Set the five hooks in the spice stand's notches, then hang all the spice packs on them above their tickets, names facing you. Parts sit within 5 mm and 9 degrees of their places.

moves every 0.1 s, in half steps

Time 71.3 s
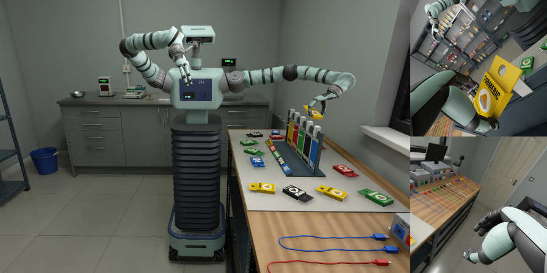C519 R487528485534594497497498400035t512516604i518563605m503563605e412496555 L635572534482598493596519522051t513496604i518432605m503432605e620527595

L431478515512534507500
L428488518512536507500
L426494521511536506500
L423500524513534503500e498490496
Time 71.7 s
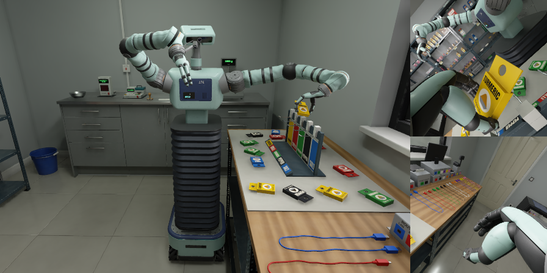C519 R487528485534594497497498400035t512516604i518563605m503563605e412496555 L618568538477597509597523496051t513496604i518432605m503432605e619525595

L421506528513534500500
L422510533511536499500
L422516536512536497500t500487500m500504500
L426524541514534495500
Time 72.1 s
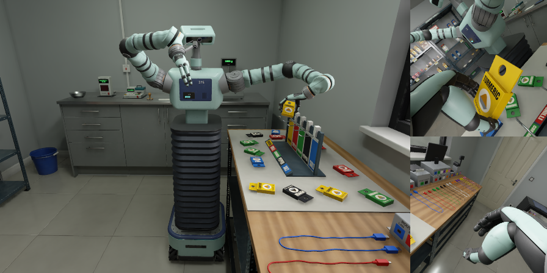C519 R486528485534594497497498400035t512516604i518563605m503563605e412496555 L604571544482596522594523475051t513496604i518432605m503432605e619523596

L428532545512534491500
L431538548511532489500
L434542553513532487500
L437546555511530486500
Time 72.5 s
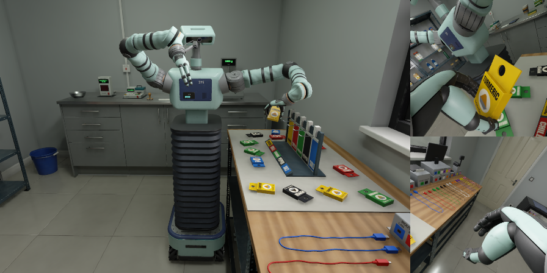C519 R487528485534594497497498400035t512516604i518563605m503563605e412496555 L588580555499594535586518452051t513496604i518432605m503432605e619524595

L441548558509530482500
L448546561509528479500
L454542563509528479500
L463538562510528480500
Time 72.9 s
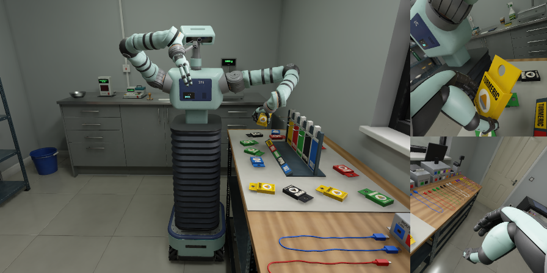C519 R486528485534594497497498400035t512516604i518563605m503563605e412496555 L578590568522590539575510435051t513496604i518432605m503432605e619528591

L468534561510528480500
L473528558510528480500
L480522555512528481500
L490518553512528481500e488526463
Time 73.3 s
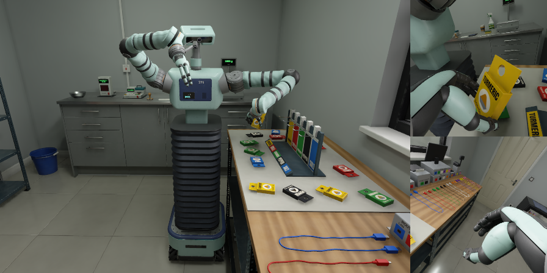C519 R487528485534594497497498400035t512516604i518563605m503563605e412496555 L573597581544581539560505420051t512496604i518432605m503432605e617534584

L497518553512530481500
L503514552511530483500
L509512550511528483500
L520512546509528482500
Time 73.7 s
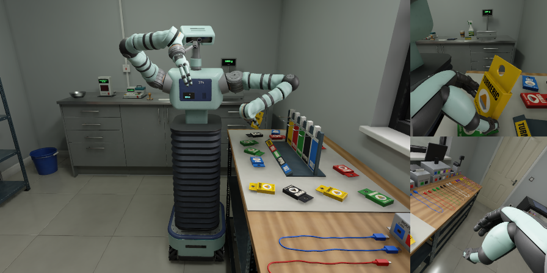C519 R486528485534594497497498400035t512516604i518563605m503563605e412496555 L575601591563571533542505409051t512496604i518432605m503432605e615540578

L531510539507530480500
L543506530506530479500
L550506521504530478500
L555506504501530478500
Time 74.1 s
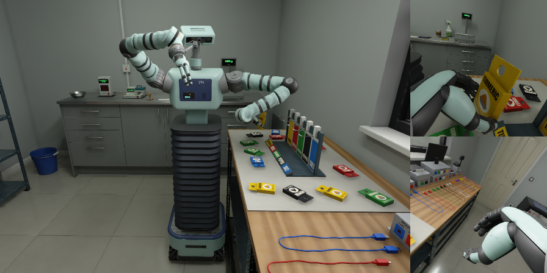C519 R487528485534594497497498400035t512516604i518563605m503563605e412496555 L585603598579558520521505402051t512496604i518432605m503432605e613543575

L557508488499528479500e487484477
L556510480496524482500e485478476
L553508477497520485500
L541506483497512490500
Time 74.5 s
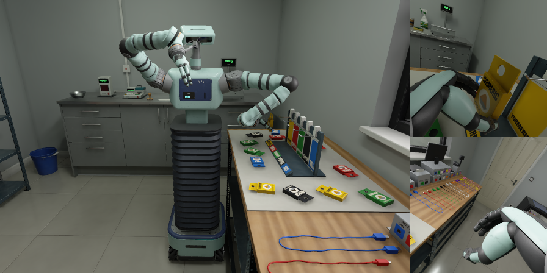C519 R486528485534594497497498400035t512516604i518563605m503563605e412496555 L598605593588547503503502400051t512496604i518432605m503432605e611539571

L527502491498506496500
L512500497
hold
L499496502
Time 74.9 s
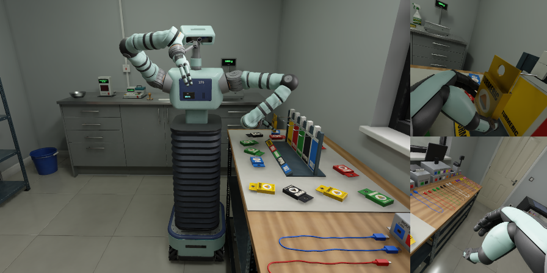C519 R487528485534594497497498400035t512516604i518563605m503563605e412496555 L602606592589546501500501400051t512496604i518432605m503432605e612538572

hold
hold
L500496503500500497500
L505496504
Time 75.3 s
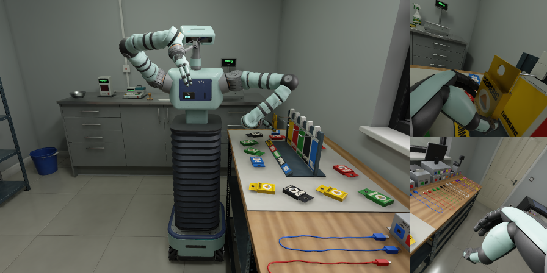C519 R486528485534594497497498400035t512516604i518563605m503563605e412496555 L602606592589545501500501400051t512496604i518432605m503432605e612538572

L512496504502500497500
L518496506t502487500
L522498504
L526500502500500497500
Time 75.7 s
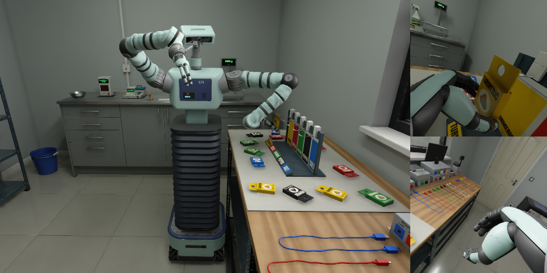C519 R487528485534594497497498400035t512516604i518563605m503563605e412496555 L605606592590544501500503400051t513496605i518432605m503432605e613536574

L532500502
L533500500
L534500501
L536500502
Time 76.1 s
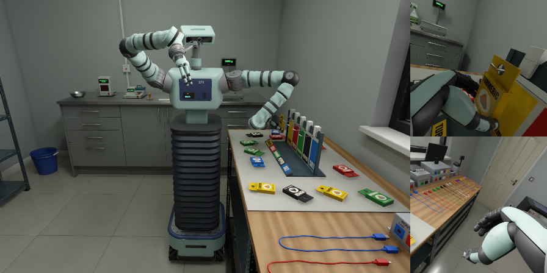C519 R487528485534594497497498400035t512516604i518563605m503563605e412496555 L614607592590543501500503400051t513496605i518432605m503432605e615534578

L534498501
L530496500
L522496501
L512498501t500490500i500506499m500503499
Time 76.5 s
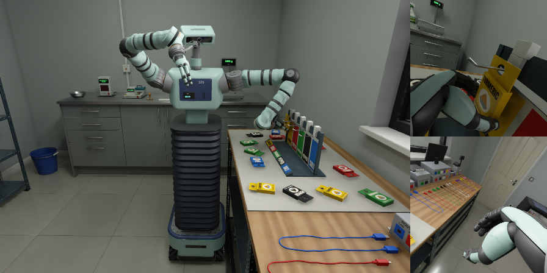C519 R487528485534594497497498400035t512516604i518563605m503563605e412496555 L621607592590543501500503400051t513496605i518432605m503432605e616531583

L503502502t500497500i500502500m500501500
L499506502t500501500i500499500m500499500
Lt500501500i500499500m500499500
Lt500502500i500498500m500498500
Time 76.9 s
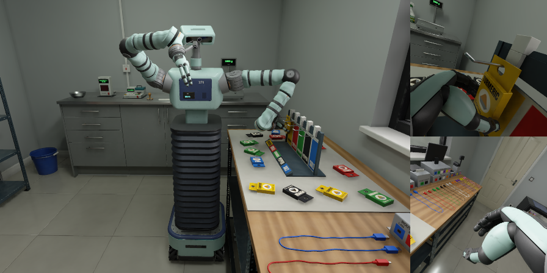C519 R486528485534594497497498400035t512516604i518563605m503563605e412496555 L621608592590543501500503400054t513497605i518431605m503431605e616532582

Lt500502500i500498500m500497500
Lt500505500i500493500m500493500
Li500492500m500492500
Lt500501500
